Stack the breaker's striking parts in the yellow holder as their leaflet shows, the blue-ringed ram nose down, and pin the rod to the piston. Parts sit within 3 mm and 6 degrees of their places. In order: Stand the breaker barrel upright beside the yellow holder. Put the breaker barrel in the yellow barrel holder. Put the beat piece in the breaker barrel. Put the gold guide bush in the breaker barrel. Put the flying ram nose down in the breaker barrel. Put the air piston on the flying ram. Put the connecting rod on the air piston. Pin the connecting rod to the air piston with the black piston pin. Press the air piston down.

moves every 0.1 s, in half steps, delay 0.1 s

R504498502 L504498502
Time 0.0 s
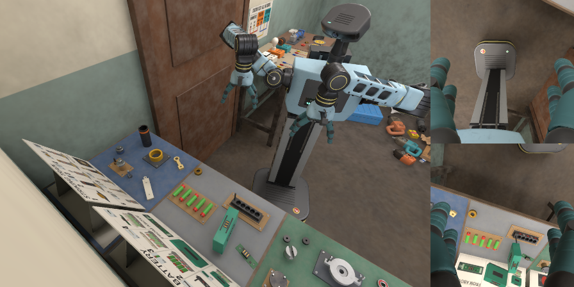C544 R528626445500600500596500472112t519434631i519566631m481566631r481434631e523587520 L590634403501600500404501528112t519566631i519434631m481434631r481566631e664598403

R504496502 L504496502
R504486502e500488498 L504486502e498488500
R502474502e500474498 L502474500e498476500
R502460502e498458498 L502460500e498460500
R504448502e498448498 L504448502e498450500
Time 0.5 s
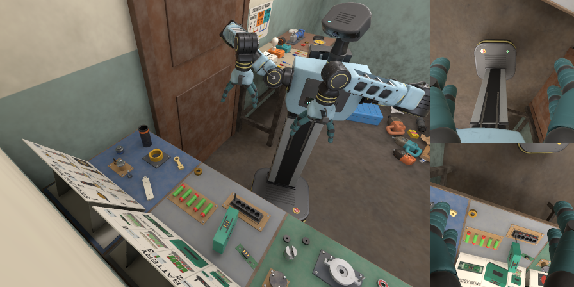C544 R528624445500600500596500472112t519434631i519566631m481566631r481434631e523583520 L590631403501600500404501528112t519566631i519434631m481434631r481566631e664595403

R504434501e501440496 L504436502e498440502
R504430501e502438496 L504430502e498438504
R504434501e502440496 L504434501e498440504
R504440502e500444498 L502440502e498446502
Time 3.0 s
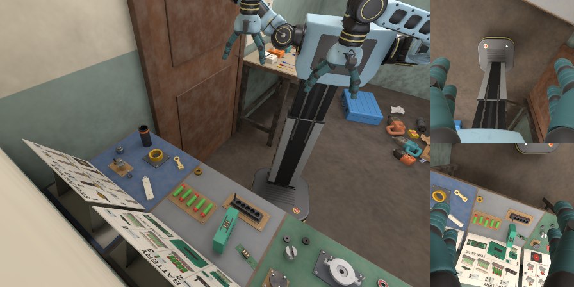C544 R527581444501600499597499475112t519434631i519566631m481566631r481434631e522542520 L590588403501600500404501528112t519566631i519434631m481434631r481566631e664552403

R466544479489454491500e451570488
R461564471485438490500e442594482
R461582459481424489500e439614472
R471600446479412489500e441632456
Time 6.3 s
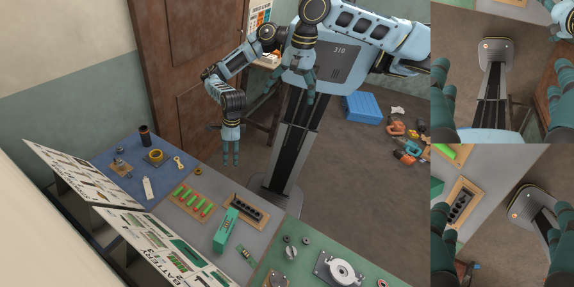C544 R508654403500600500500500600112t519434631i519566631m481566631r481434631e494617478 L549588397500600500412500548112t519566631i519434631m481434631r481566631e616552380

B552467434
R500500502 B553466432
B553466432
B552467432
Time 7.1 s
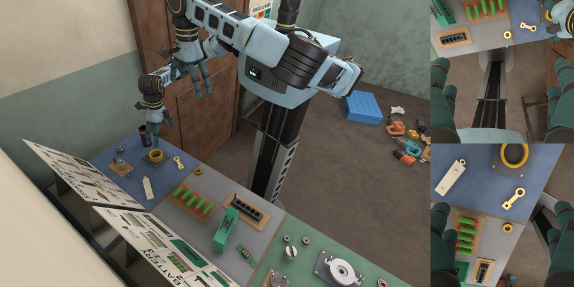C544 R440655430500600500538500592112t519434631i519566631m481566631r481434631e456617505 L475588409501600500437501578112t519566631i519434631m481434631r481566631e531552368

B538477452
B533480459
B527484466
B520488474
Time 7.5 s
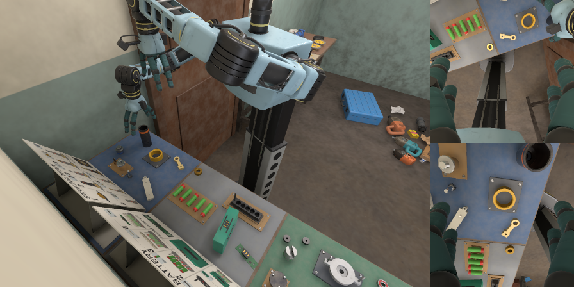C544 R418655446500600500551500586112t519434631i519566631m481566631r481434631e446617516 L450588420501600500449501586112t519566631i519434631m481434631r481566631e504552371

B514492482
B507496491
hold
hold
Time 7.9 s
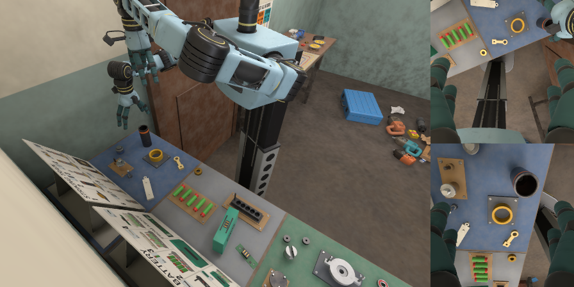C544 R412655452500600500554500584112t519434631i519566631m481566631r481434631e443617519 L443588425501600499453501588112t519566631i519434631m481434631r481566631e496552372

Rt500501500i500499500m500499500r500501500 L508504497t500499500i500501500m500501500r500499500
R502500502500502500500t500502500i500498500m500498500r500502500e496490503 L506510499t500498500i500502500m500502500r500498500
R499504504500504500500t500507502i500489503m500489503r500511503e493486507 L506522499t500493502i500511503m500511503r500489503
R501504506500506500500t500504500i500496500m500496500r500504500e495486509 L512532498500502500500t500496500i500504500m500504500r500496500
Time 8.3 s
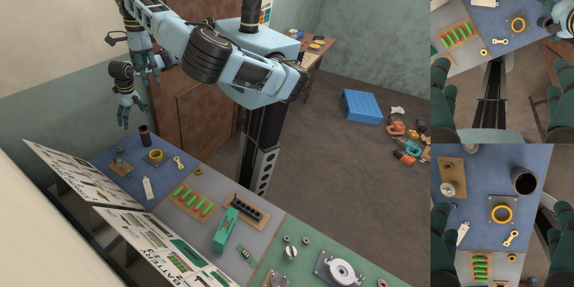C544 R413654451500600500555500584112t519436631i519564631m481564631r481436631e443616520 L445589424500600500452500588112t519564631i519435631m481435631r481565631e496553371

R503504506500506500500t500506501i500491502m500491502r500509502e497492510 L521542495t500494502i500509503m500509503r500491503
R507504507500508500500t500514502i500479503m500479503r500521503 L527550493500502500500t500486502i500522503m500522503r500478503
R507504507500510500500t500501500i500499500m500499500r500501500 L531558492500502500500t500499500i500501500m500501500r500499500
R505506509500512500500t500508501i500488501m500488501r500512501 L533564492500504500500t500493501i500511501m500511501r500489501
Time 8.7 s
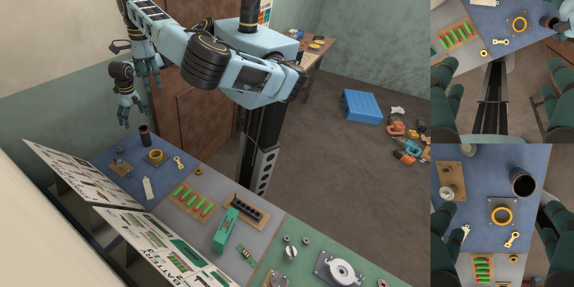C544 R413656453500600500558500581087t519447633i519550634m481550634r481450634e443615522 L447596424500600499453501588087t519553634i519450635m481450635r481550635e497556367

R503508510500514500500t500497497i500507496m500508496r500492496 L533570492t500503497i500492496m500492496r500508496
R503508510500516500500t500499498i500505497m500505497r500495497 L533574492500504500500
R505508511500518500500t500499498i500505497m500505497r500495497 L535578492500506500500t500502498i500495497m500495497r500505497
R507508511500520500500t500506500i500493500m500492500r500508500 L539580491t500497500i500500499m500500499r500500499
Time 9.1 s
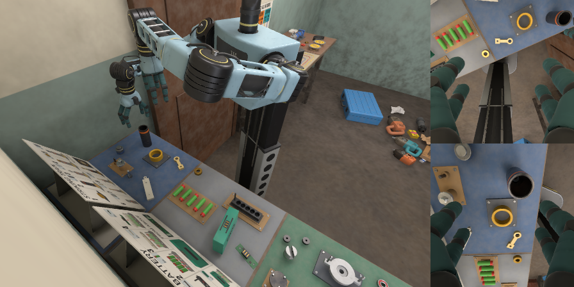C544 R413657454500600500565500576091t519446631i519553632m481553632r481447632e444616524 L452608423500600499455501589092t519555631i519446632m481446632r481554632e498561361

R506508513500522500500t500517501i500474500m500475500r500525500 L541584491502506498500t500495500i500503499m500503499r500497499
R506510513500522500500t500505500i500496500m500496500r500504500 L541586491502506498500i500504500m500504500r500496500
R504510513502522502500t500503499i500498499m500498499r500502499 L542590489500508500500t500496500i500504500m500504500r500496500
R504510513502524502500t500498499i500506499m500506499r500494499 L542590489500508500500t500496501i500506501m500506501r500494501
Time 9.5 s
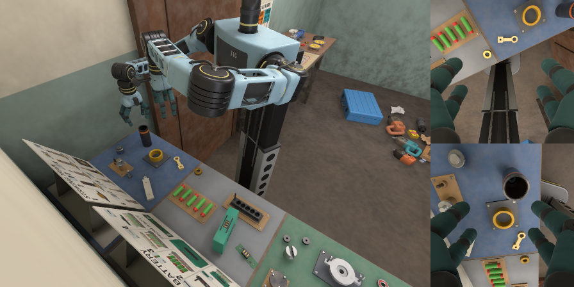C544 R414659456500600500573500568068t519456632i519540632m481541632r481459632e445616526 L458622421500600500459500591085t519550631i519449631m481449631r481551631e500568357

R504510513500524500500 L542592489500508500500t500486500i500521500m500521500r500479500
R506508513500524500500t500501500i500500499m500500499r500500499 L541592491500508500500t500496500i500504500m500504500r500496500
R507508511500522500500t500506500i500492500m500492500r500508500 L541592491500508500500t500497499i500502499m500502499r500498499
R507508511500520500500t500505500i500496500m500496500r500504500 L541592491500508500500t500495499i500505499m500505499r500495499
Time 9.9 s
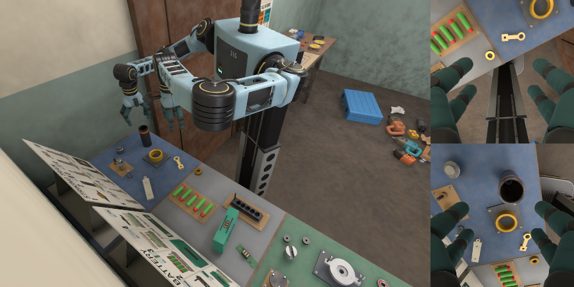C544 R414660459500600500582500557072t519456631i519544631m481544631r481456631e446617528 L464638420500600499463501593065t519541632i519460632m481460632r481540632e501575353

R505508511500518500500t500507500i500490500m500490500r500510500 L542592489502508500500t500498499i500501499m500501499r500499499
R505508511500516500500t500515499i500479497m500479497r500521497 L541590491502508500500t500493500i500511499m500511499r500489499e509536491
R505508509500514500500t500504500i500495500m500495500r500505500 L541588491500508500500t500498500i500502500m500502500r500498500
R505506509500512500500t500505499i500494499m500494499r500506499 L539586491500506500500t500499500i500501500m500501500r500499500
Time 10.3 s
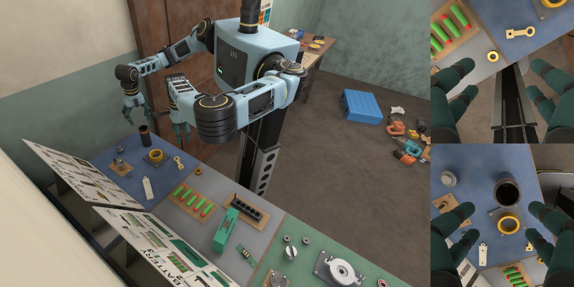C544 R415662461500600500588500548045t519468631i519529631m481529631r481471631e448617529 L471654418500600500467500594056t519537631i519464631m481464631r481536631e503581351

R505508511500512500500t500499500i500502500m500502500r500498500 L538584491500506500500t500494500i500507500m500507500r500493500
R504508513502512500500t500497500i500505500m500504500r500496500 L535582492500506500500t500496500i500503500m500503500r500497500
Rt500495501i500508501m500508501r500492501 L535578492500506500500t500493500i500511499m500511499r500489499
Rt500495501 L531572494500506502500t500497500i500502500m500502500r500498500
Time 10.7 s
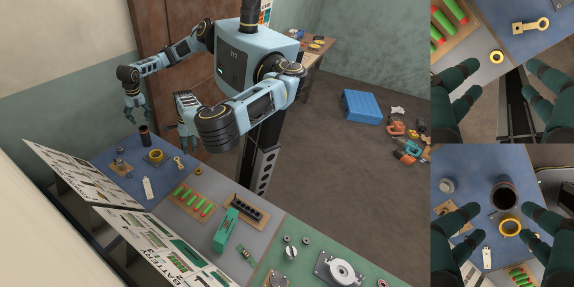C544 R415664462500600500591500542048t519467631i519531631m481531630r481469631e448617531 L476668417500600500471500596048t519532631i519469631m481469631r481532631e504588351

R502500500500502500500 L529568494t500493499i500510498m500510498r500490498
Rt500499500 L527564493502504502500t500498500i500500501m500500501r500500501
L525558493502504500500t500497500i500505500m500505500r500495500
L523554495500504500500t500501501i500497501m500497501r500503501
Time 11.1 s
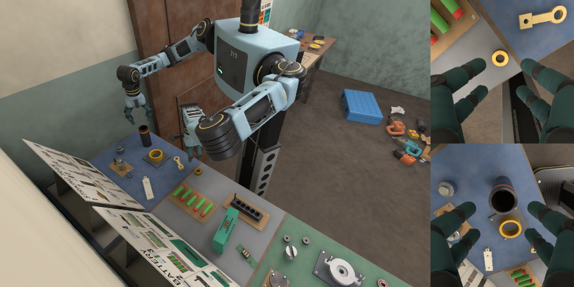C544 R415664463500600500591500541057t519463631i519536631m481536631r481464631e448617531 L481679416500600500473500596036t519527631i519475630m481475630r481525630e505594351

L521552497500504500500
L517546496
L512532498
hold
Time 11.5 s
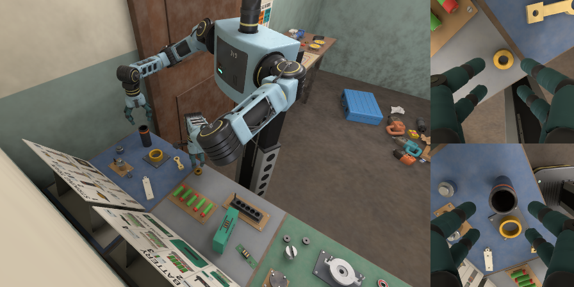C544 R415664463500600500591500541057t519463631i519536631m481537631r481463631e448617531 L484688415500600500475500597039t519528631i519473631m481473631r481527631e506598351

hold
hold
L502500500500502500500
hold
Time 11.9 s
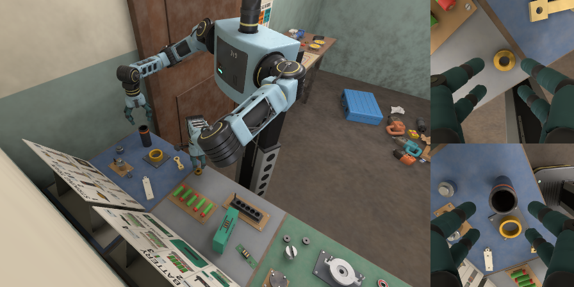C544 R415664463500600500591500541057t519463631i519536631m481537631r481463631e448617531 L484689415500600500476500597039t519528631i519473631m481473631r481528631e506598351

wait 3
R504498501
hold
R506496501
hold
hold
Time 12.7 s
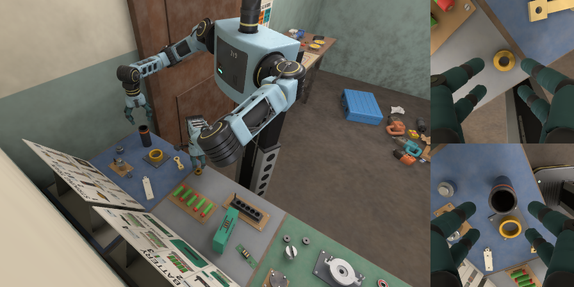C544 R415664463500600500591500541057t519463631i519536631m481537631r481463631e449617531 L484689415500600500476500597039t519528631i519473631m481473631r481528631e506598351

hold
R502512500
R502524500t500501500i500499500m500499500r500501500
R502538502t500504499i500493499m500493499r500507499
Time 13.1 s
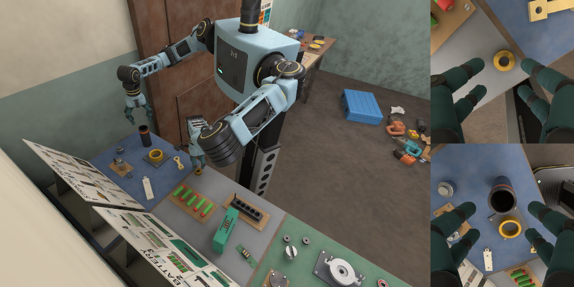C544 R415665463500600500591500541057t519463631i519536631m481537631r481463631e449618531 L484689415500600500476500597039t519528631i519473631m481473631r481528631e506598351

R503546504t500501500i500499500m500499500r500501500
R503550504t500507499i500490498m500490498r500510498
R504552502t500501500i500499500m500499500r500501500
R504554501i500501500m500501500r500499500
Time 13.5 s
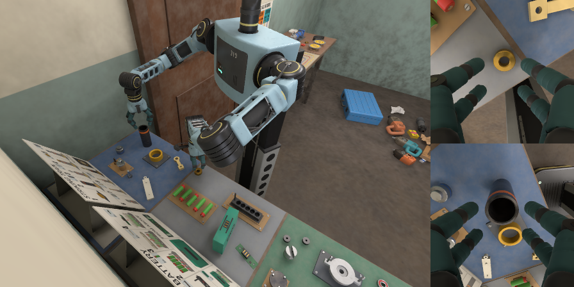C544 R415673464500600500591499540045t519468631i519530630m481530630r481470630e450619531 L484689415500600500476500597039t519528631i519473631m481473631r481528631e506598351

R504552501t500499501i500503501m500503501r500497501
R502546500
R502538500t500506500i500494500m500494500r500506500
R502530500t500512500i500488500m500488500r500512500
